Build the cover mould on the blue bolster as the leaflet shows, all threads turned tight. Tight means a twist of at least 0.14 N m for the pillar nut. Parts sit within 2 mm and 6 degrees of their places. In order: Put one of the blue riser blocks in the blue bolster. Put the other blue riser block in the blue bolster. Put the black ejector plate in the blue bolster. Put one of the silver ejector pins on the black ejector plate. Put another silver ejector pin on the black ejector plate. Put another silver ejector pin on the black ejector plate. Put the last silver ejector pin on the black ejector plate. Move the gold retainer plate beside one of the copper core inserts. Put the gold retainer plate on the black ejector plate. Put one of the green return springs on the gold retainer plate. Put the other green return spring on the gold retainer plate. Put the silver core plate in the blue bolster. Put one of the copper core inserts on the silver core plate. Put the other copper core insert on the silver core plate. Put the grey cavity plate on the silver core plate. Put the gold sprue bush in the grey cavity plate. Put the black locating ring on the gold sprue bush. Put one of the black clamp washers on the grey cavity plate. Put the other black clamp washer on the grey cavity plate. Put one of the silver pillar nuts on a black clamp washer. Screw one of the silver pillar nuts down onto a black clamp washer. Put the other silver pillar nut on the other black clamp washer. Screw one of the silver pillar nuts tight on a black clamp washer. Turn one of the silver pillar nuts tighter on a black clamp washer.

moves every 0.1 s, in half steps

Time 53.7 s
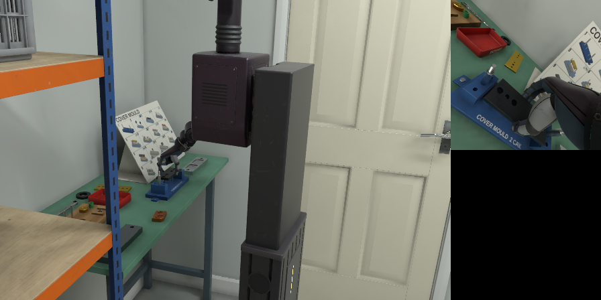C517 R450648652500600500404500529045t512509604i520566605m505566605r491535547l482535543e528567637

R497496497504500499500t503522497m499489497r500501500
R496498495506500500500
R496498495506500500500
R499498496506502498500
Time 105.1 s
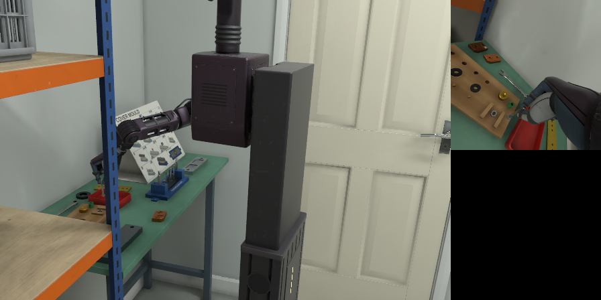C517 R403633590499600500402499521000t512530605i514545606m506537560r492534553l482533549e482579624

R567476575499528498500
R567476577500528500500
R569476576502526499500
R569476574502526499500e569462537
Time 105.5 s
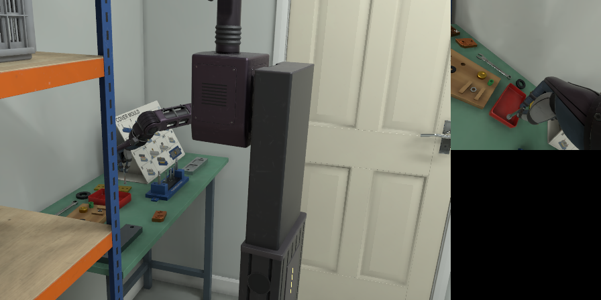C517 R416629605499600500408499539000t512530605i514545606m506537560r492534553l482533549e498574633

R567476575499528498500
R567476575499528498500
R566476573500528500500
R566478573500526500500
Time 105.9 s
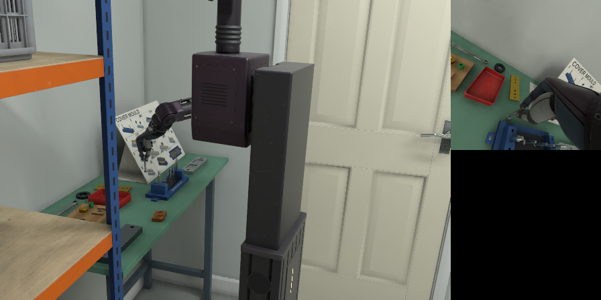C517 R432623622499600500418500557000t512530605i514545606m506537560r492534553l482533549e513565639

R558490565500522500500
R548506553500520500500
R531532537501514498500
R519558522501508498500
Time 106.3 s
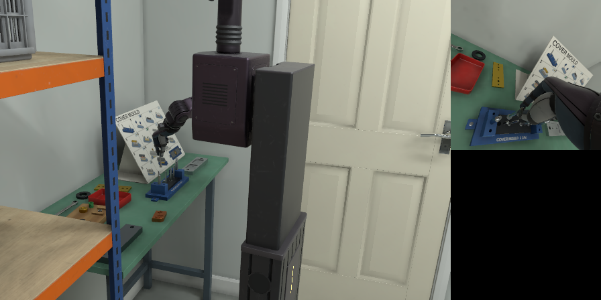C517 R444625636500600500429500570000t512530605i514545606m506537560r492534553l482533549e523560641

R508576508500504500500
R503582503e487532491
R502566501502502499500
R502544499
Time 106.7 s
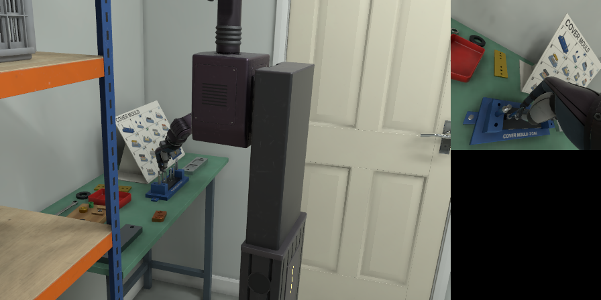C517 R445641638500600500431500572000t512530605i514545606m506537560r492534553l482533549e520566639

R501522498500500500500
R499506498
hold
hold
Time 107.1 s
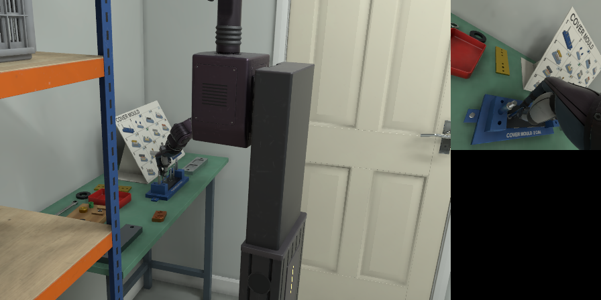C517 R446644638500600500431500572000t512530605i514545606m506537560r492534553l482533549e520568638

hold
hold
R499498498
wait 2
R499498498503500503500
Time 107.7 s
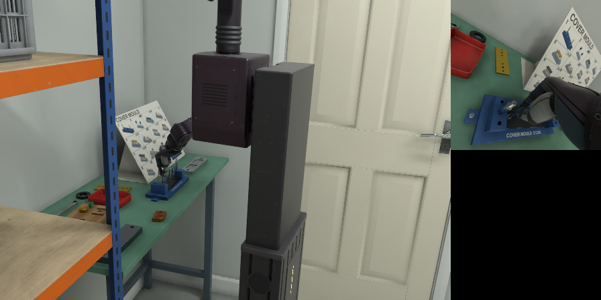C517 R446644638500600500431500572000t512530605i514545606m506537560r492534553l482533549e520568638

R499498498504500505500
R499500498504500505500
R499500498504500505500
R499500498504500505500
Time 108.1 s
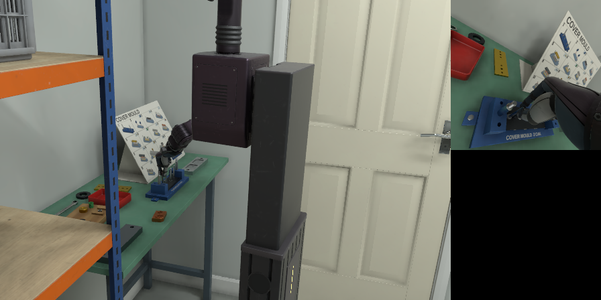C517 R445644638496600502431496572000t512530605i514545606m506537560r492534553l482533549e521569638

R499500498504500505500
hold
hold
hold
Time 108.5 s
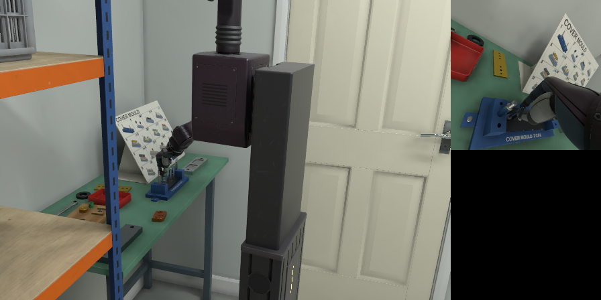C517 R445644638494600504431493572000t512530605i514545606m506537560r492534553l482533549e521569638

R501500496
hold
R501502496
R499504498
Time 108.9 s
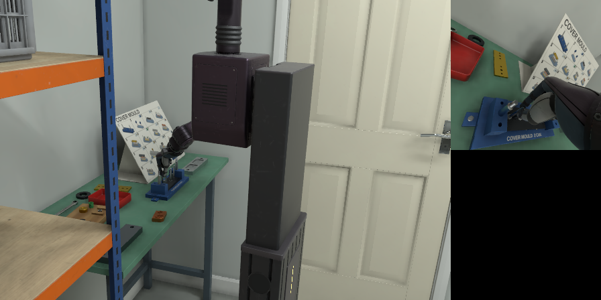C517 R445644638494600504431493572000t512530605i514545606m506537560r492534553l482533549e521569638

R500504500
R500502500
R500502500
R499504498
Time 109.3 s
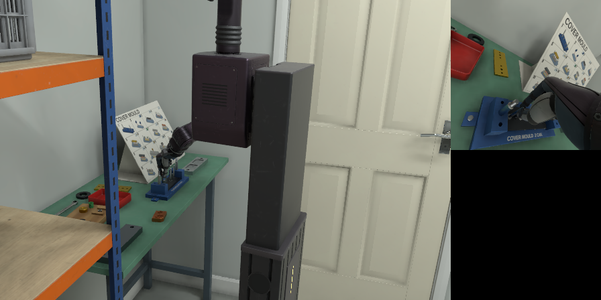C517 R445645638494600504431493572000t512530605i514545606m506537560r492534553l482533549e521570637

hold
hold
hold
R500500500
R500502500t501503499i500498499
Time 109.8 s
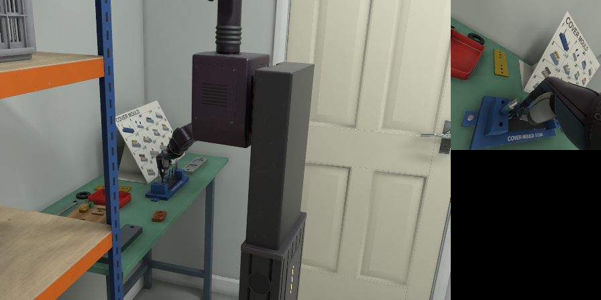C517 R445646638494600504431493572000t512530605i514545606m506537560r492534553l482533549e521570637

Rt500501500i500499500
Rt500499500i500501500
Rt500496500i500503500
Rt500495500i499505500
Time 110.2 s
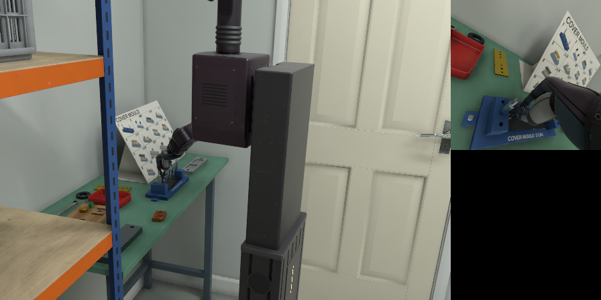C517 R445646638494600504431493572002t512528605i513547606m506537560r492534553l482533549e521570637

Rt500492500i499510500m500500501r500500501l500500501
Rt500497500i499507500m500500502
Ri500504499r500500502
hold
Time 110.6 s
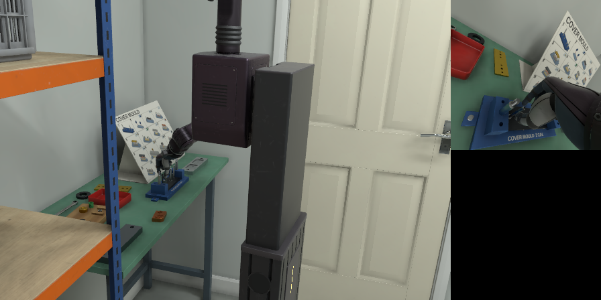C517 R445646638494600504431493572010t512524605i513555605m506537562r492533555l482533549e521570637

hold
hold
hold
R499486498
R499468498i500499500
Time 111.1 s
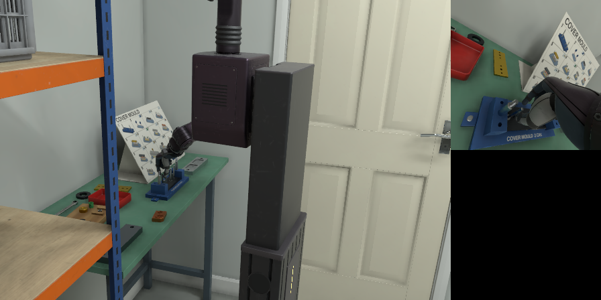C517 R445645638494600504431493572010t512524605i513555605m506537562r492533555l482533550e521569637

R499452498
R499444498
R499448498
R501458498
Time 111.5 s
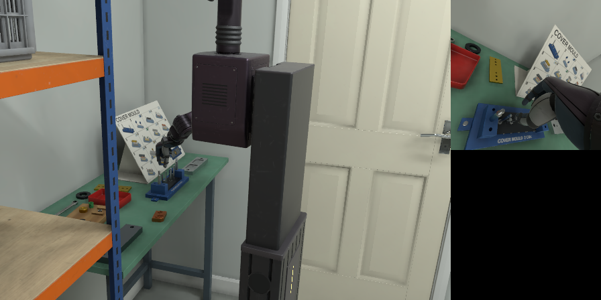C517 R446634638494600504431493572009t512524605i513554605m506537562r492533555l482533550e524564639

R499476498
R499492498
hold
hold
B500500503
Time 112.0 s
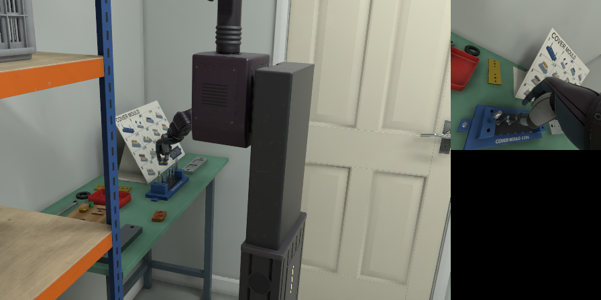C517 R446631638494600504431493572009t512524605i513554605m506537562r492533555l482533550e524562640

B500500512
B500501524
B500501537
B501501549
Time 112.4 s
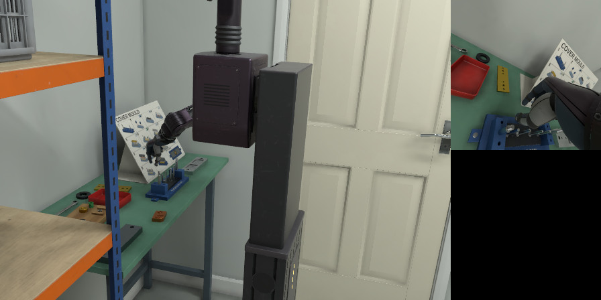C517 R436631631493600504425493566009t512524605i513554605m506537562r492533555l482533550e516562640

B501501558
B501502565
B500502570
R499498496501500502500 B500502574
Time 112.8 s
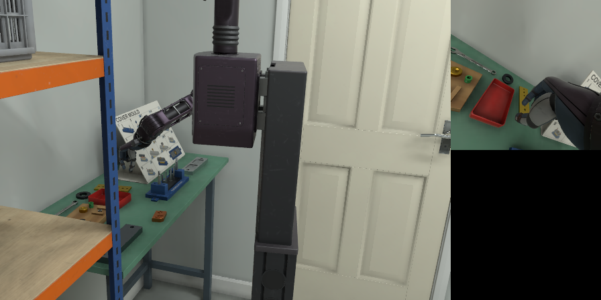C517 R414631613493600502413492549009t512524605i513554605m506537562r492533555l482533550e493562637

B501502575
B501502574
B501501570
B500501563
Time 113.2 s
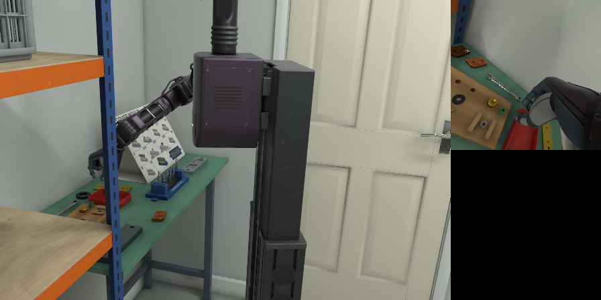C517 R398631591492600501405492531009t512524605i513554605m506537562r492533555l482533550e467562629

B500501557
B500501546
B501501535
R502498499 B501501524
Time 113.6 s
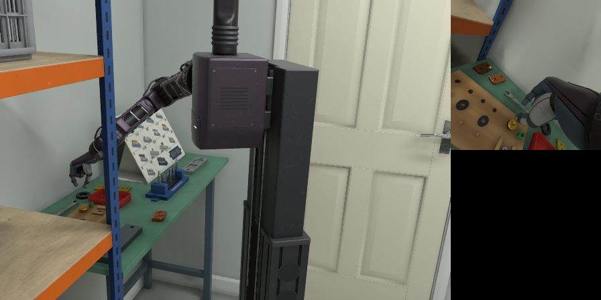C517 R389631571492600499402492516009t512524605i513554605m506537562r492533555l482533550e452562620

B500501511
hold
hold
hold
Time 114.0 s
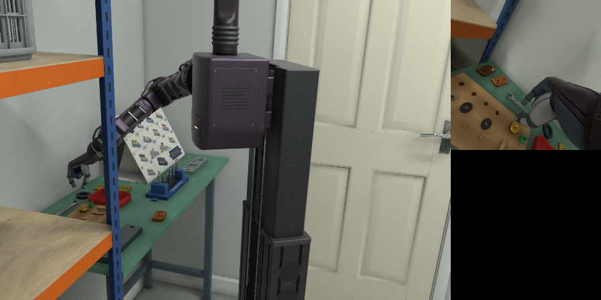C517 R389631570492600499401492515009t512524605i513554605m506537562r492533555l482533550e450562619

hold
hold
Ri500501501m500500501
Rt500494501i500508502m499500507
Rt500482502i500520502m498507524
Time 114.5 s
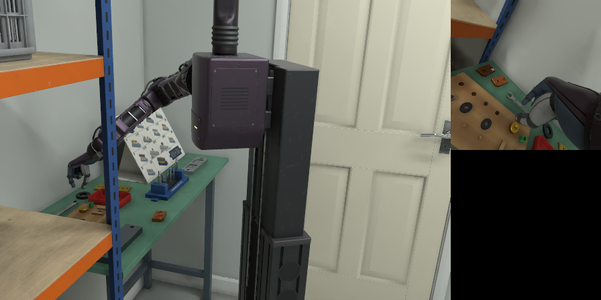C517 R388631570492600499401492515012t512523605i513557606m505536564r492533555l482533550e450562619

Rt500472500i505527499m498528538
Rt500473497i506525497m499544533
Ri506515497m500543517
Rm502528503
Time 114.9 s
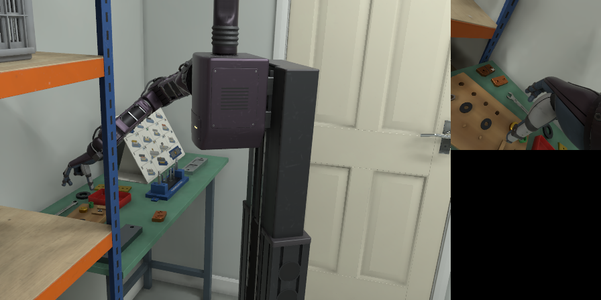C517 R388631570492600499401492515077t512493604i519587605m503577606r492533555l482533550e450562619

hold
hold
R502504514500508500500t500509501i500491501m501489500
R504508530499518498500i500488501m501487500
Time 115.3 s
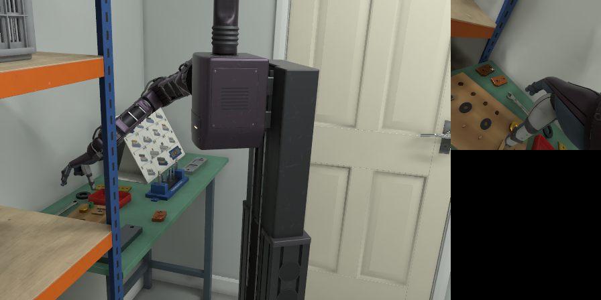C517 R388631570492600499402492516081t512490603i520589604m505589605r492533555l482533550e450562619

R504512545499528498500i500495500m500495500
R504514553498532499500t500505500i500496500m500497500
R506514557498534499500t500502500i500499500r500500499
R506514557499534498500t500502500i500497500r499500500
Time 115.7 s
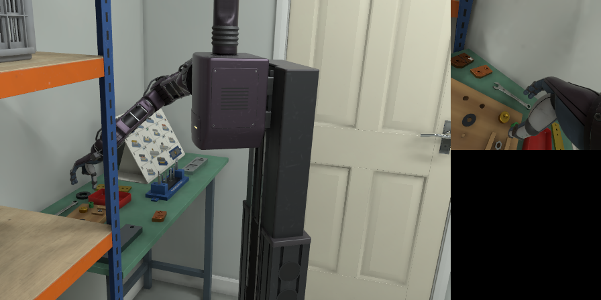C517 R389634582493600499408494539064t512501604i520578605m505578605r492533555l482533550e452561621

R506514557499534498500t500503500i500499500r500500499
R506516557499534498500t500501500r500500501
R506516557499534498500
R506514557499536498500
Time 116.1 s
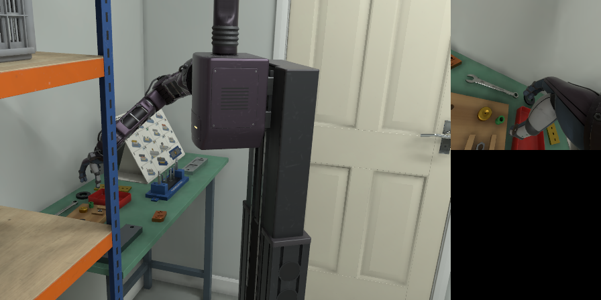C517 R391638595495600500421496562062t512502604i520577605m505577605r492533556l482533550e454560622

R506514559501536498500
R506516557501534498500
R506516557499534498500
R506514557499534498500
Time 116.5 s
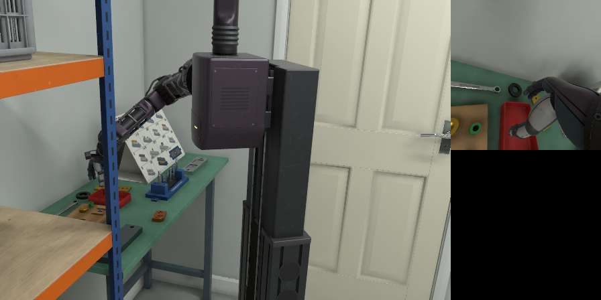C517 R392642608496600500441498580062t512502604i520577605m505577605r492533556l482533550e454561622

R506514557500534500500
R506516557502534499500
R506516557501534498500
R506514557499534498500
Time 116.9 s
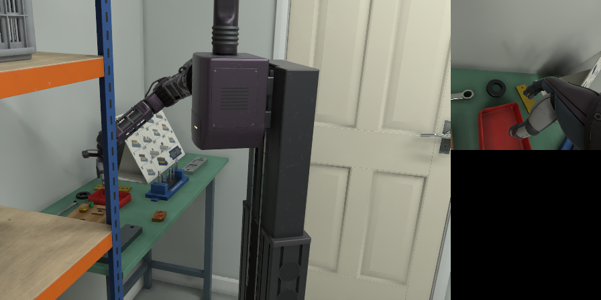C517 R393645621498600501463498593062t512502604i520577605m505577605r492533556l482533550e454562621

R506514557500534500500
R506514557502534499500e487510489
R506514557501536498500
R504514553501534498500
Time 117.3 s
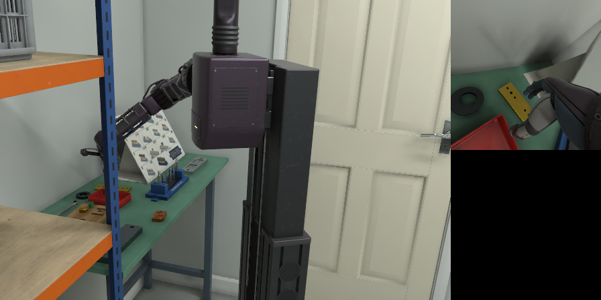C517 R394649634499600501490499599062t512502604i520577605m505577605r492533556l482533550e452565619

R505514548502530499500
R504516543502526499500
R504522530502518499500
R502524516502510499500
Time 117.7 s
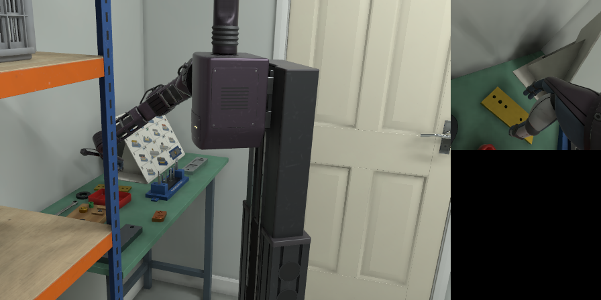C517 R395653644500600502509498600062t512502604i520577605m505577605r492533556l482533550e449570615

R502516506
R502506499500502500500
hold
hold
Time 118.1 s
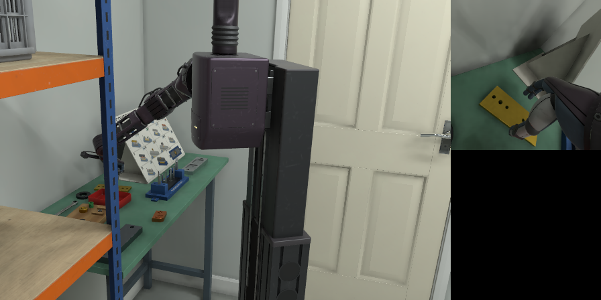C517 R395655645501600502511498599062t512502604i520577605m505577605r492533556l482533550e448572613

R501514498
R503530497501500502500
R505534496
R503528497
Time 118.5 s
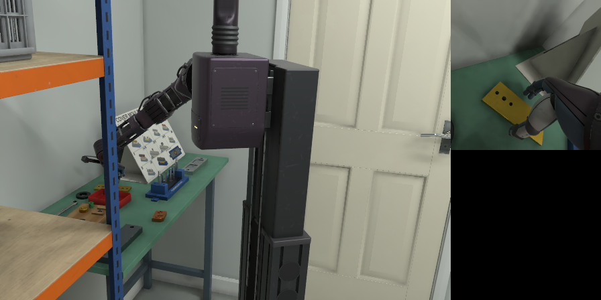C517 R396661645500600502511498599062t512502604i520577605m505577605r492533556l482533550e447576610

R501516498
hold
Rt500512500i500489500m500488500
Rt500513500
